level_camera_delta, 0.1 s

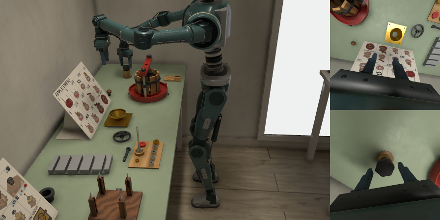R -307 885 2151, 0 100 1, 80 0 -61, 70. L -339 638 1627, 0 100 -1, -12 -1 -99, 44. Base. Camera 973, -2 51 86, 100 4 0

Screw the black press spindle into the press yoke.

R500508500500500500500 L500500500 B500500500
